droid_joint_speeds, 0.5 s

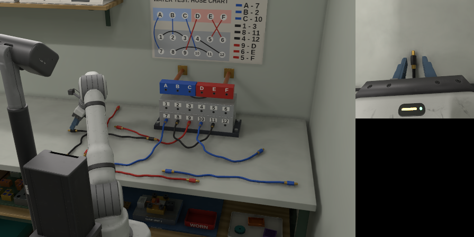R joints -32 43 75 36 55 -86, 588 459 889, -9 52 -85, 99 16 0, 36. Torso joints 377. Base. Camera -847 -581 1739, 85 30 -44, 33 -94 -1

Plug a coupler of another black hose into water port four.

[-0.06, 0.02, 0.01, -0.22, -0.07, 0.24, 0.70, 0.000, 0.000, 0.000, 0.000]
